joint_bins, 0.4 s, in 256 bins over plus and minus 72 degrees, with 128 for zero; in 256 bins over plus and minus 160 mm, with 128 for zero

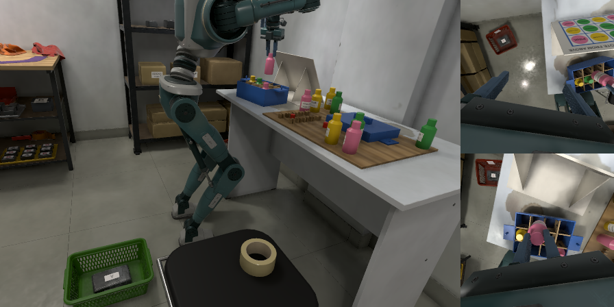R joints 106 10 -96 102 -84 76 54, 399 63 982, 15 13 -98, 61 -79 -2, 25. L joints 136 51 -125 83 -64 96 10, 482 351 1108, 1 0 -100, -26 -97 0, 110. Torso joints 355. Base. Camera -321 -1284 1119, 33 84 -43, 94 -34 7

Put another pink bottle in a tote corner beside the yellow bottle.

126 113 130 116 129 128 120 39 128 128 128 128 128 128 128 255 128 128 128 128
